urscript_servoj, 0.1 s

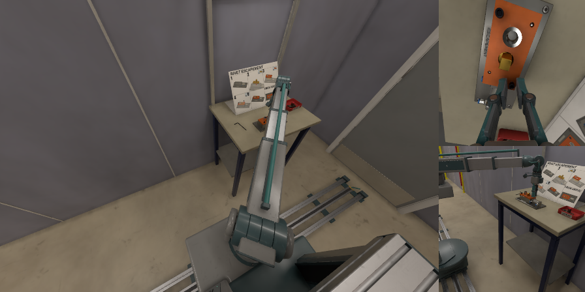R joints 44 96 165 165 0 -96 -153, 614 -548 914, 0 0 -100, 95 32 0, 15. Torso joints 573. Base. Camera 24 137 1558, 58 -27 -77, -43 -90 0
servoj([0.7692, 1.6703, 0.165, 0.165, -0.0046, -1.6699, -2.6680])
rq_move(215)
set_torso([0.573])
set_base([0.000, 0.000, 0.0000])

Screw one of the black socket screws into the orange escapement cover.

servoj([0.7691, 1.6701, 0.165, 0.165, -0.0047, -1.6697, -2.6508])
rq_move(236)
